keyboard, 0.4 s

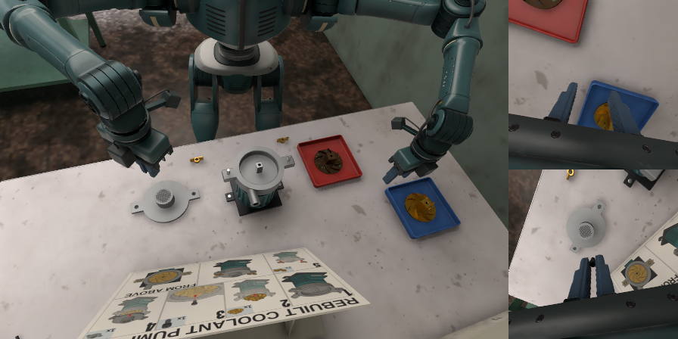R -171 494 279, 0 100 0, 88 0 -47, 9. L 422 624 356, 0 100 1, 93 -1 37, 46. Base. Camera 705, 6 86 50, 100 -7 0

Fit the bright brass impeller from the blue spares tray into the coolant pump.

R> x2 L> d73 s41 q7
